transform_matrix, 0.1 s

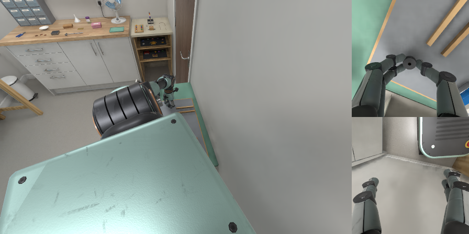R 185 -265 627, 3 -4 -100, 2 100 -4, 126, tips 0 -75 146, 12 74 147, -12 74 147. L 326 694 906, 0 1 -100, 22 -98 -1, 18, tips 0 18 145, 12 -17 146, -12 -16 146. Base. Head 65 54. Camera 84 68 1682, 25 53 -81, 90 -43 0
right matrix: -0.999 0.020 0.031 0.185 0.019 0.999 -0.037 -0.265 -0.032 -0.036 -0.999 0.627; gripper: 0.126; thumb: 0.000 -0.075 0.146; index: 0.012 0.074 0.147; middle: -0.012 0.074 0.147
left matrix: 0.976 0.219 0.001 0.326 0.219 -0.976 0.007 0.694 0.003 -0.007 -1.000 0.906; gripper: 0.018; thumb: 0.000 0.018 0.145; index: 0.012 -0.017 0.146; middle: -0.012 -0.016 0.146
base: 0.000 0.000 0.000
head: 1.129 0.943

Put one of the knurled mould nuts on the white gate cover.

right matrix: -0.999 0.021 0.032 0.184 0.019 0.999 -0.036 -0.265 -0.032 -0.036 -0.999 0.627
left matrix: 0.975 0.224 0.001 0.323 0.224 -0.975 0.005 0.684 0.002 -0.004 -1.000 0.940; gripper: 0.003; thumb: 0.000 0.008 0.142; index: 0.012 -0.009 0.144; middle: -0.012 -0.009 0.144
